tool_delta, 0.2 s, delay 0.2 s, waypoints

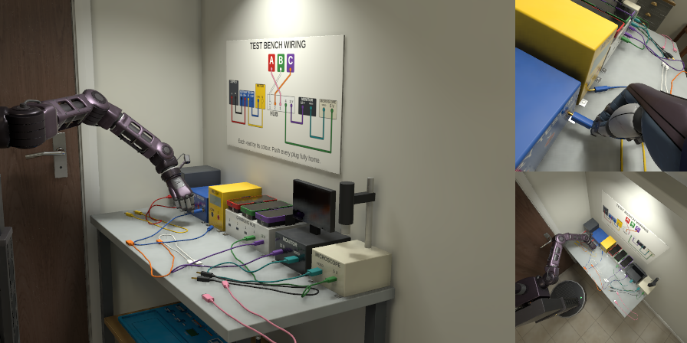R -212 478 1831, 20 94 27, 50 14 -86, 0, tips 11 37 105, 16 42 105, 6 37 58, -8 34 52, -17 33 47. Base. Camera 523, 0 19 98, 100 0 0

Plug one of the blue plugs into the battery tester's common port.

R508499503498501505500t504527488i503477487m500500497r500500497l500500497 B500500500
